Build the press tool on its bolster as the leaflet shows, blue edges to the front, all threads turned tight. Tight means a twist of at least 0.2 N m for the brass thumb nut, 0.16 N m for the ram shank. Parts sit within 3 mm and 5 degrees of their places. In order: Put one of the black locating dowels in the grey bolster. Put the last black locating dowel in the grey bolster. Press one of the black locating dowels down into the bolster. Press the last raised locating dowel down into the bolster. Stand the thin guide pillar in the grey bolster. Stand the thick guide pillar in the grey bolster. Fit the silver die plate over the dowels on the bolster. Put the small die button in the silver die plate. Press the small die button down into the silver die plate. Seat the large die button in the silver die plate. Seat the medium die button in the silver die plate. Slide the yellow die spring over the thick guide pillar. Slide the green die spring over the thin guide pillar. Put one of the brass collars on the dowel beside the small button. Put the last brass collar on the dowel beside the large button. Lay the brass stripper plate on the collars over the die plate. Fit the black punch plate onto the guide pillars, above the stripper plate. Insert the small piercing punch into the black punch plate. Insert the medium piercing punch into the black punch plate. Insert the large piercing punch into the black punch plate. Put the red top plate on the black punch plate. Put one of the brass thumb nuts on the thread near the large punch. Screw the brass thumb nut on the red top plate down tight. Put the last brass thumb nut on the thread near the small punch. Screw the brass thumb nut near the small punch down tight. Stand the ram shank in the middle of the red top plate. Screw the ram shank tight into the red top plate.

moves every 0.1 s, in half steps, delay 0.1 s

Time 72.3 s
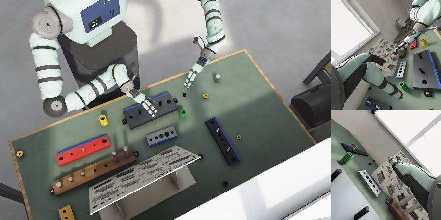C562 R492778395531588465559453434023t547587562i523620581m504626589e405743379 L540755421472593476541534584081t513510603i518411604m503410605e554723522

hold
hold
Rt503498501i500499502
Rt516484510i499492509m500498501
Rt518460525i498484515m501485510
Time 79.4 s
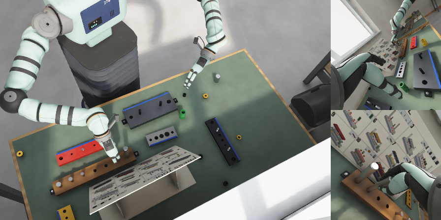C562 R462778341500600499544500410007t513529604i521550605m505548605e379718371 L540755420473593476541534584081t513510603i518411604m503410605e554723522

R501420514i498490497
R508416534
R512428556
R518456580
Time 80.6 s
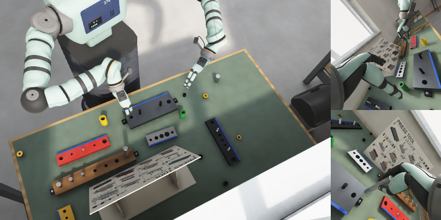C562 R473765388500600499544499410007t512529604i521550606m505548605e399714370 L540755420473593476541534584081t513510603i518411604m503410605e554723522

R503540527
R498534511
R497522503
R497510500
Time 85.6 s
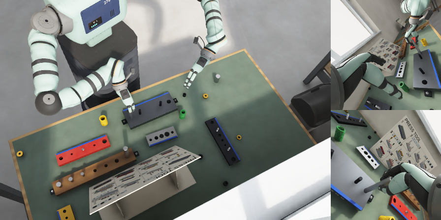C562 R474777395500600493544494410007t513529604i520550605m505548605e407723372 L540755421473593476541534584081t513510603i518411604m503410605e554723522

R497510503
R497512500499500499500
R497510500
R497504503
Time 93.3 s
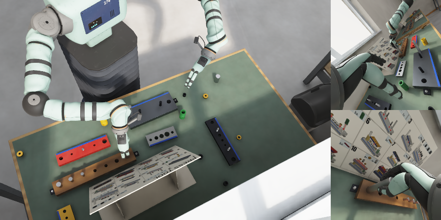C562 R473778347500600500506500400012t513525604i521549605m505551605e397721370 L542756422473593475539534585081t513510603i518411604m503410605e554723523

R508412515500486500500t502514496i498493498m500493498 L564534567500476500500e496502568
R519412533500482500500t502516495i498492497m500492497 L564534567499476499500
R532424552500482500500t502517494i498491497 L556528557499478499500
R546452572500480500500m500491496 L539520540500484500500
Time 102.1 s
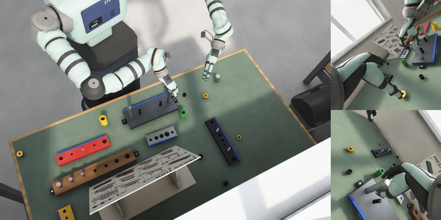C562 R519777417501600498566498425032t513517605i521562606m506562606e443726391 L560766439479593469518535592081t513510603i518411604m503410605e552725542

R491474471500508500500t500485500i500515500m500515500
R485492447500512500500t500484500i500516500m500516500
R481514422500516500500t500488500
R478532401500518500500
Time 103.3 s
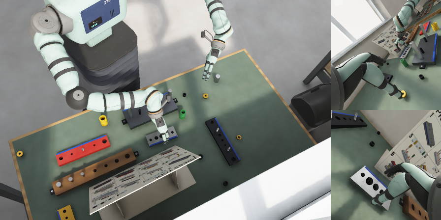C562 R511794372500600501537501407073t513496605i520582606m506582606e429732383 L560766439480593469518535592081t513510603i518411604m503410605e552725542

R496512502
hold
hold
hold
hold
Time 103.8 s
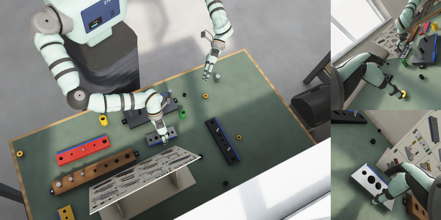C562 R511797372500600500537500407073t513496605i520582606m506582606e429734384 L560766439479593469518535592081t513510603i518411604m503410605e552725542

hold
R499498501
hold
R499496501
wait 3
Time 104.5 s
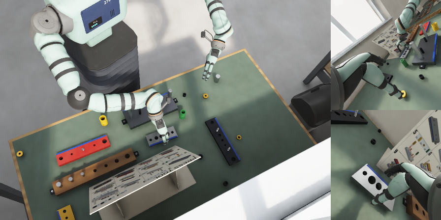C562 R511797372500600500537500407073t513496605i520582606m506582606e430735384 L560766439479593469518535592081t513510603i518411604m503410605e552725542

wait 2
R496510499
R496524499e506506508
R496526499
R496520499
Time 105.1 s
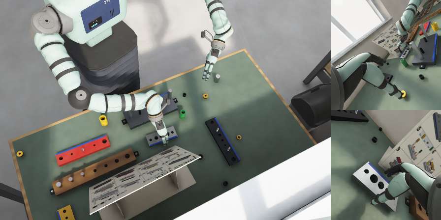C562 R511800372500600500537500407073t513496605i520582606m506582606e430735385 L560766439479593469518535592081t513510603i518411604m503410605e552725542

R497512500
hold
R496498502
hold
hold
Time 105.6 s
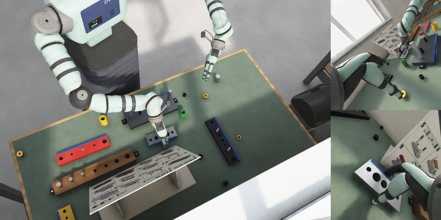C562 R511803372500600500537500407073t513496605i520582606m506582606e430737386 L560766439479593469518535592081t513510603i518411604m503410605e552725542

hold
Rt500504500i500497500m500496500
hold
Rt500504500i500497500m500496500
Rt500503500i500497500m500496500
Rt500503500m500496500
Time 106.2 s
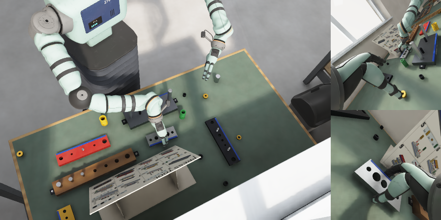C562 R511803372500600500537500407066t513500605i520579606m506579606e430737386 L560766439479593469518535592081t513510603i518411604m503410605e552725542

Rt500503500i500497500m500496500
Rt500503500i500497500m500495500
Rt500503500m500495500
Rt500503500i500497500m500495500
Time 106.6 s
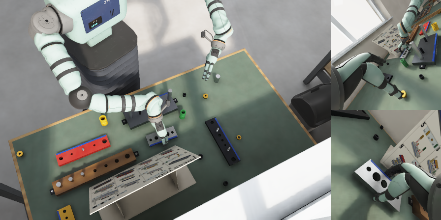C562 R511803372500600500537500407058t513503605i520575606m506574606e430737386 L560766439479593469518535592081t513510603i518411604m503410605e552725542

Rt500503500m500495500
Rt500498500i500497500m500500499
Ri500497500
hold
Ri500497500
Rt500506500i500498500m500497500
Rt501522498i499491499m500489498
Rt502537493i499483497m499482496
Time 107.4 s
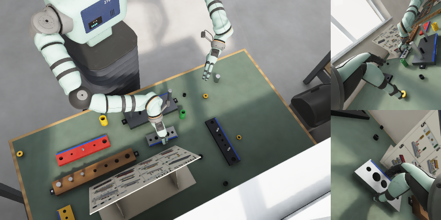C562 R511803372500600500537500407054t513504605i520571606m506571605e430737386 L560766439479593469518535592081t513510603i518411604m503410605e552725542

Rt503539491i499481497m499481495
Rt503541489i499478496m499478494
Rt503541488
R497496500
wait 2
R497486500499496499500
R497476500499488499500
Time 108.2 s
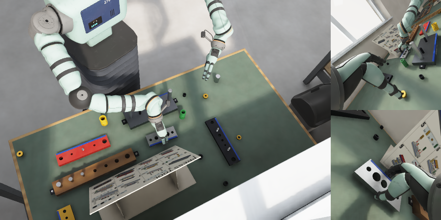C562 R511803372500600500537500407049t513507605i520569605m505569605e430737386 L560766439479593469518535592081t513510603i518411604m503410605e552725542

R497466503501466499500
R493460507501442499500
R488452516500428500500
R486454525500422500500e457460467
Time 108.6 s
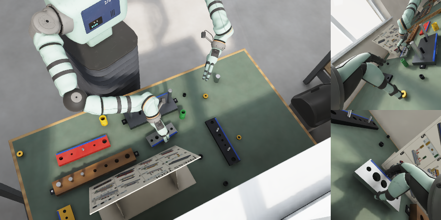C562 R511799373500600500560500420049t513507605i520569605m505569605e424733381 L560766439479593469518535592081t513510603i518411604m503410605e552725542

R485462529500420500500e463462473
R485470532500418500500e470464479
R484472534501420499500e478460483
R485470535501420499500
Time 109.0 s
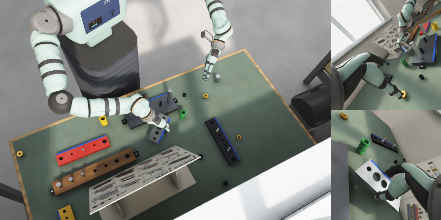C562 R508792379499600500595501468049t512507605i520569605m505569605e416726375 L560766439479593469518535592081t513510603i518411604m503410605e552725542

R485472535500420500500
R485472535501420499500
R485470535501420499500
R484472536500420500500
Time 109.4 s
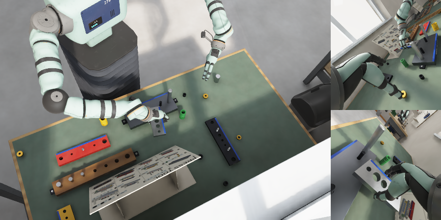C562 R505788387500600500596500529049t512507605i520569605m505569605e414721373 L560766439479593469518535592081t513510603i518411604m503410605e552725542

R484472536500418500500
R485472538503418500500
R485472538503420500500
R485472538500420500500
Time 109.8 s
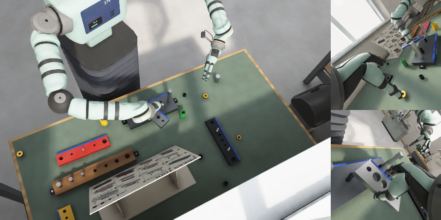C562 R501784394500600500561500579049t512507605i520569605m506569605e418725375 L560766439480593469518535592081t513510603i518411604m503410605e552725542

R484472536500420500500
R484476536500418500500t504541488
R485488535500420500500
R488502529500428500500e559496533
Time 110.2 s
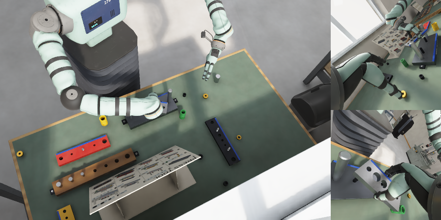C562 R498780402501600500504500600049t513507605i520569605m505569605e428725380 L560766439479593469518535592081t513510603i518411604m503410605e552725542

R491510519500440500500e552500532
R495512509499454501500e542504531
R496512504499476501500e527508521
R496512502500492500500e512510511
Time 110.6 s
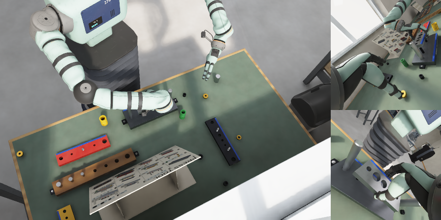C562 R497784406500600500459500591049t513507605i520569605m505569605e438726386 L560766439479593469518535592081t513510603i518411604m503410605e552725542

R494506500e506506505
Re504500504
hold
hold
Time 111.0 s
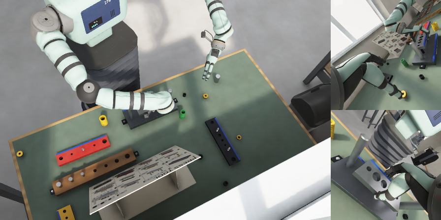C562 R497787406500600500455500590049t513507605i520569605m505569605e439727388 L560766439479593469518535592081t513510603i518411604m503410605e552725542

hold
hold
hold
R495492503501502496500
R495492506502504494500
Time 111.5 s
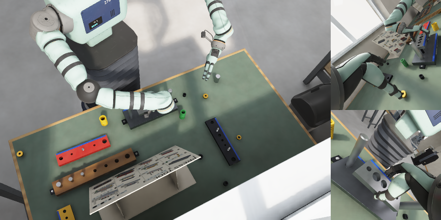C562 R497787406500600500456500590049t513507605i520569605m505569605e439727388 L560766439479593469518535592081t513510603i518411604m503410605e552725542

R495492503501502496500
hold
R496496502
R496502502
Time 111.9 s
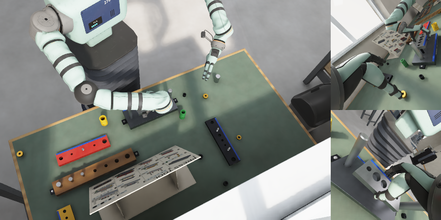C562 R497787406503600501457500590049t513507605i520569605m505569605e437728387 L560766439479593469518535592081t513510603i518411604m503410605e552725542

R496506502
R497504500
R497498500
hold
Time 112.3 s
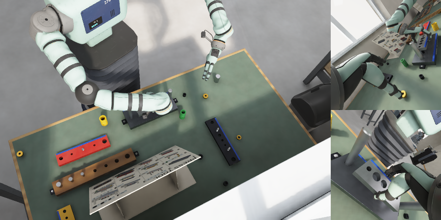C562 R497790406503600501457500590049t513507605i520569605m505569605e438730387 L560766439479593469518535592081t513510603i518411604m503410605e552725542

hold
hold
hold
R496500502501498499500
R496508502
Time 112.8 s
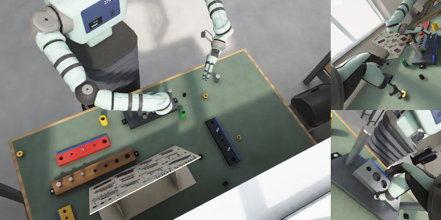C562 R497790406503600501457500590049t513507605i520569605m505569605e438730387 L560766439479593469518535592081t513510603i518411604m503410605e552725542

R496516502501498499500
R496520502
R496516502
R496510502
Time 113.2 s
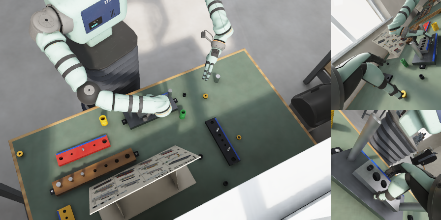C562 R497795407504600502456500590049t514507605i520569605m505569605e438733389 L560766439479593469518535592081t513510603i518411604m503410605e552725542

hold
R496494502
hold
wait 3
Li501500500
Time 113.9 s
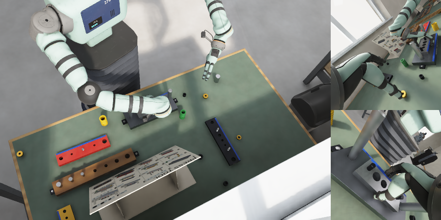C562 R497797407504600502456500590049t514507605i520569605m505569605e438734390 L560766439479593469518535592081t513510603i518411604m504410605e552725542

Lm501500500
Li502500500m502500500
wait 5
R496498502t501522497i498489499m500489497 Lt500495501i500508501m500506500
Rt501500500i500499500m500499500 Lt500489501i500514501m500511500
Rt500499500i500501500m500501500 Lt500488501i500513500m500512500
Rt500499500i501502500m500502500 Lt500488500i500511500m500512500
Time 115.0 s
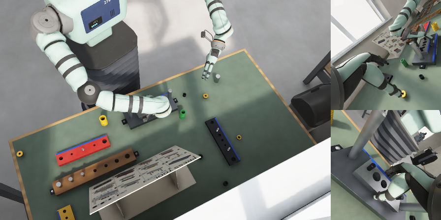C562 R497797407504600502456500590050t514506605i520569605m506569605e438734390 L560766439479593469518535592080t513508604i520416605m505414605e552725542

Ri500503500m500502500 Lt500489500i500512500m500512500
Rt500499500i500503500m500503500 Lt500488500i500512500m500512500
Rt500494499i500508500m500508500 Lt500488500i500505500m500511500
Rt499492499i500510500m500510500 Lt500496500i500504500m500505500
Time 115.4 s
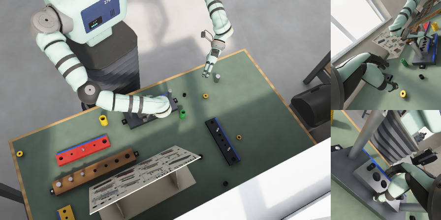C562 R497797407504600502456500590056t514503605i520572606m506571605e438734390 L560766439479593469518535592046t513491605i520434605m505431605e552725542

Rt499495500i500506500m500507500 Lt500497500m500504500
Rt499499501 Lt500501500i500501500m500501500
Lt501487498i500506499m500507498
Rt500502500 Lt500498500i500501500m500501500
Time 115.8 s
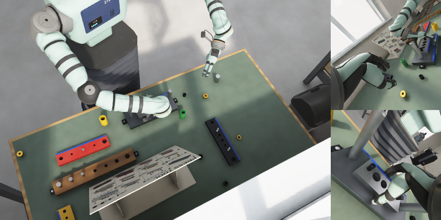C562 R497797407504600502456500590071t513496604i520580606m506580605e438734390 L560766439479593469518535592035t513485605i520438605m505438605e552725542

R497488500500502500500 L490502496503498497500t500491498i500505499m500505499
R497474500500506500500 L477516490507494495500t499503501i500498501m500498501
R493460496501526501500 L458536481515486492500i500498500
R488448489503552503500e453474456 L436558470525480487500
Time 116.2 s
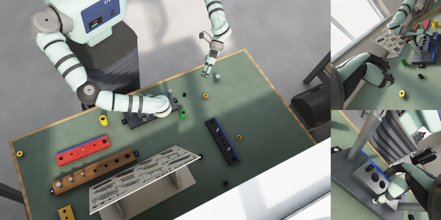C562 R497795407504600502458500591069t512498605i520580606m506580605e438733389 L558768438482594471517532593024t513478604i520442605m505442605e552724542

R479444481504570504500e432472448 L424568465529478485500t500502500i500499500
R471446472507578504500e413476447 L426568466529478485500
R467448465509582502500 L442566472525478487500
R465450467509582502500 L466562481521480489500
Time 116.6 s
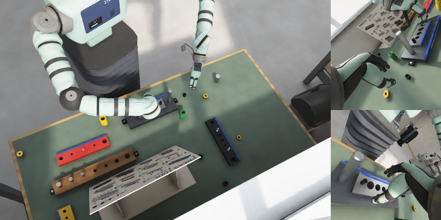C562 R493784403502600503505497600069t512498604i520580606m506581605e422727378 L543783432494599489504511599031t512482605i520439605m505439605e555721529

R465450467507582501500 L482552490515486492500
R464452465508580499500 L493536499507492498500
R464454465508580499500 L497520503
R465452467507580498500
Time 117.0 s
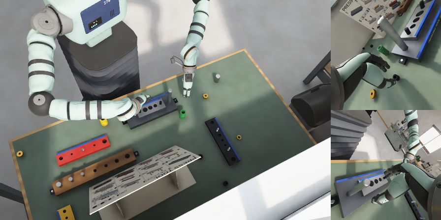C562 R486773395505600507563492577069t512498604i520580606m506581605e399721371 L539796429500600500493500600031t512482605i520439605m505439605e553729521

R465452467507580495500e419438501
R467454465507580495500
R468456469507574495500
R472460475504566496500
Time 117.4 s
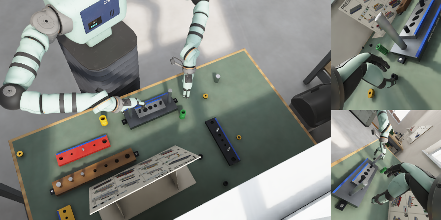C562 R478763387511599507596487525069t512498604i520580606m506581605e380707370 L539797429500600500493500600031t512482605i520439605m505439605e552729521

R479468481503552497500
R488478487503534497500
R494488492501518499500
hold
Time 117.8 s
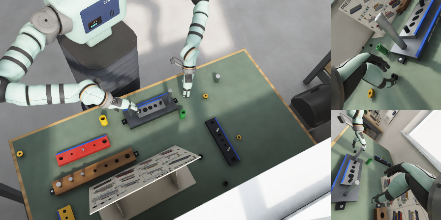C562 R474757382517599504598484486069t512498604i520580606m506581605e372702373 L539797429500600500493500600031t512482605i520439605m505439605e552729521

R499498501500502500500
hold
hold
hold
L500498503
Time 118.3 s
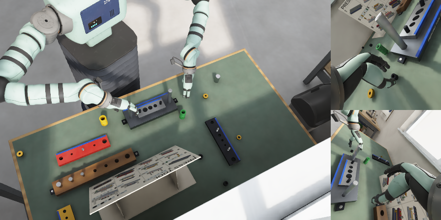C562 R473756381517599503597484483069t512498604i520580606m506581605e372702373 L539797429500600500493500600031t512482605i520439605m505439605e552729521

R499498504 L502498504
L502498504
hold
hold
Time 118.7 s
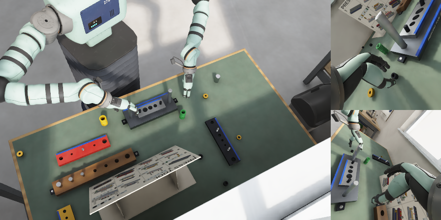C562 R473756382517599503597484483069t512498604i520580606m506581605e372702373 L539797430500600500493500600031t512482605i520439605m505439605e552729522

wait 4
L499508501
L499520499
L497522497
L497518500500500497500
